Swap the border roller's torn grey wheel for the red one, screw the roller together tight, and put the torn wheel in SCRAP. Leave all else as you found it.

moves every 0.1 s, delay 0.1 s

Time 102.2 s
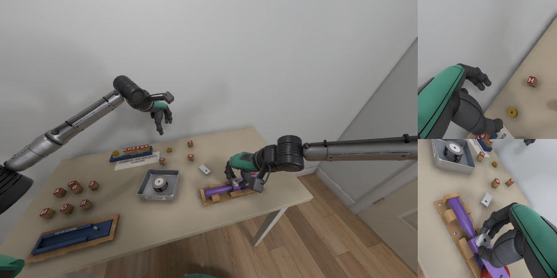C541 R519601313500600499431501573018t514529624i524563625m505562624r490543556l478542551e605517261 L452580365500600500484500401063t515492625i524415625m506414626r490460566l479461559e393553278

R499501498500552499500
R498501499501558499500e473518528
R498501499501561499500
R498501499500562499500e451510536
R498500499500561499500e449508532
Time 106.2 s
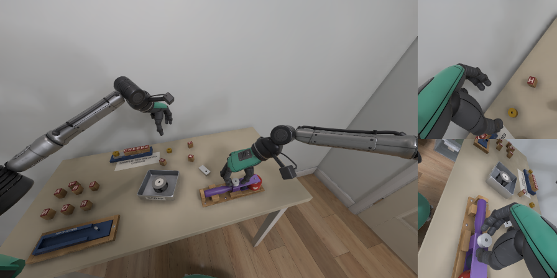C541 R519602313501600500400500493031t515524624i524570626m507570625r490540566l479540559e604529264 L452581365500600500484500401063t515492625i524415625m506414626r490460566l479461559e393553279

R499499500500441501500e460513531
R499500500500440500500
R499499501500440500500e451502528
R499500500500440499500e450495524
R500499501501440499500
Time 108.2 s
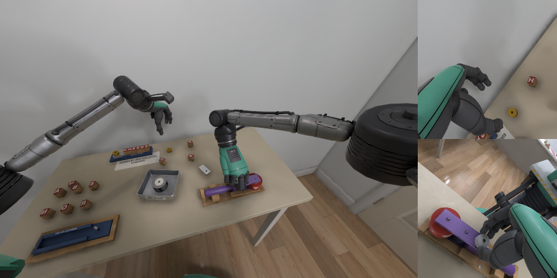C541 R518601313500600500528500404019t514528624i523562625m506562625r490540561l479540555e567533284 L452580365500600500484500401063t515492625i524415625m506414626r490460566l479461559e393553278

R501500499500559500500e541504487
R501500499500561501500t502510498m500496499r500501497l500500498
R501500499500561501500t504511497i499495498l500501498e550499477
R502501499500561500500t504512497i498494498
R502501499501561500500r499501499l500501498e547491469
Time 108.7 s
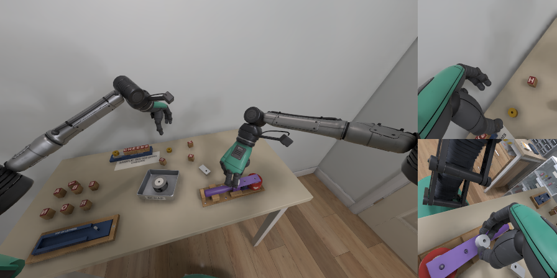C541 R518601313500600500430500429018t514528624i524561625m507562625r490541557l478541552e587535277 L452580365500600500484500401063t515492625i524415625m506414626r490460566l479461559e393553278

R501501499501561500500m499495498l500500499
R501500498501557501500r500502499e533480471
R500500498501553501500e520470479
R500500498501544501500e508462487
R500500498500534501500
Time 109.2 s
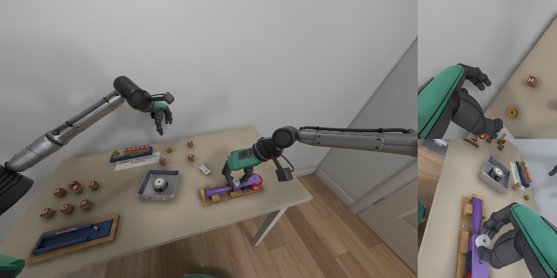C541 R518601313500600500403500522018t514528624i523562625m506562624r490543556l478542551e605526264 L452581365500600500484500401063t515492625i524415625m506414626r490460566l479461559e393553278

R500500498500528500500
R499500497500527499500e495482499 Le500499500
R499500496500527499500e505507497 Le500499500
R499501497500528499500e510524497
R500502498500535499500e508534500
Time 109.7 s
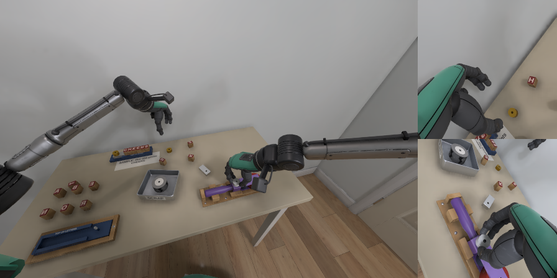C541 R518601313500600499427500568018t514528624i523562625m506562624r490543556l478542551e605515262 L452581365500600500484500401063t515492625i524415625m506414626r490460566l479461559e393553278

R500502498500547499500
R499502499500556498500
R498501499500559498500t504511498i499493498
R498501499501560498500e458514535
R499501499501561498500e450507535
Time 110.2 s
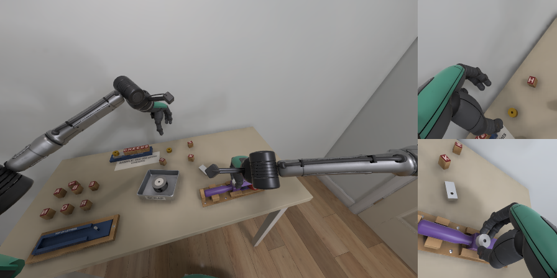C541 R518601314499600499508501600018t514529624i523562625m506562624r490543556l478542551e600529268 L452581365500600500484500401063t515492625i524415625m506414626r490460566l479461559e393553278

R498501499500561498500
R498501498499561498500e449504525
R499500499499561499500e450489520
R499499499500560498500t503509497i499491497e457491514
R499499499500554498500t501504499i499496499m500498499e466494509
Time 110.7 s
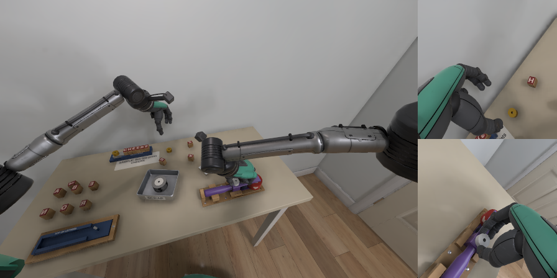C541 R518601313499600500596501529018t516529624i524563626m506562625r490543556l478542551e572529283 L452580365500600500484500401063t515492625i524415625m506414626r490460566l479461559e393553278

R499499499500543499500t499500500i499500500m500501500e472489506
R499499500500528499500t499499500i500501500m500501500e481486503
Rt500498500i500501500m500502500
R500499500500503500500t500498500i500502500m500502500
Rt500497500i500503500m500503500
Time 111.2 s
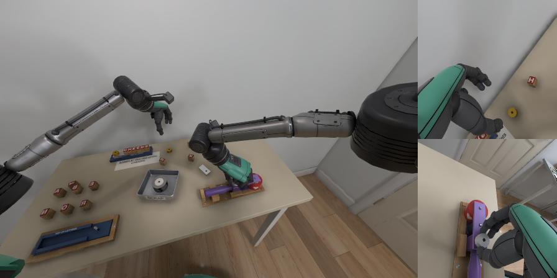C541 R518601313500600500599500486023t515527624i524565626m506565625r490543556l478542551e564526285 L452581365500600500484500401063t515492625i524415625m506414626r490460566l479461559e393553278

Rt500497500i500506499m500504500r500499502l500499501
Ri500504499m500504500r500498506l501498505
Ri500502500r500498504l500499504
R500500499500490500500r500497504l501498504
R500501499500474500500r500498504l501498503
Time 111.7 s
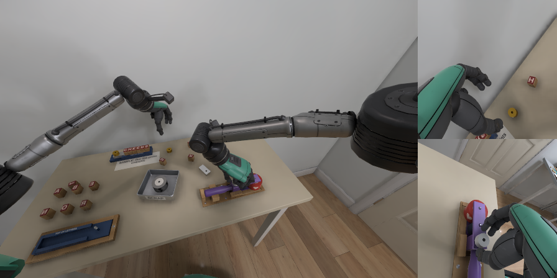C541 R518601314500600500599500487031t515524624i524570625m506569625r490541560l478540555e565526285 L452581365500600500484500401063t515492625i524415625m506414626r490460566l479461559e393553278

R500500500500458500500m501500500l501499503e512485496
R501499500500446500500
R501499499500440500500r500501502e527477489
R501500498500439500500l500500501
R500500498499439500500e541479480
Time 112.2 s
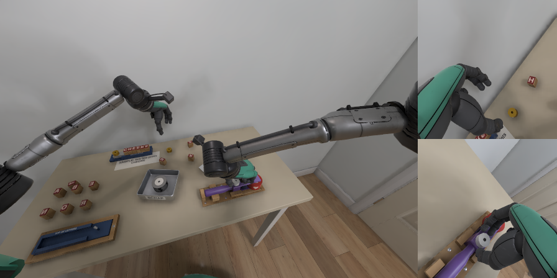C541 R518601313500600500567500574031t515524624i524570626m507570625r490540565l479539559e577515280 L452580365500600500484500401063t515492625i524415625m506414626r490460566l479461559e393553278

R500499499499438501500l500500501
R500499499500438501500e545486471
R501500499500439501500
R501499500500442501500e538497471
R501500500500446501500
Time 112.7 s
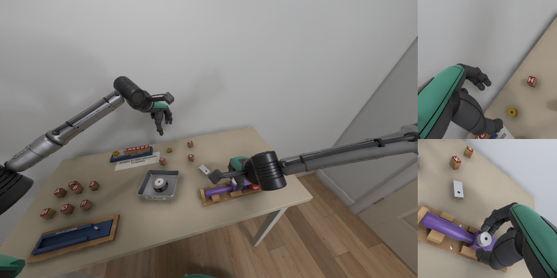C541 R518602313501600500475501597031t515524624i524570626m507570625r490540566l479539559e594510269 L452581365500600500484500401063t515492625i524415625m506414626r490460566l479461559e393553278

R501499501500456502500e507488488
R501498502500468502500e498486495
R501498502500476501500m499500500e491485500
R501499502501479500500e495493501
R500500502501480500500e508515500
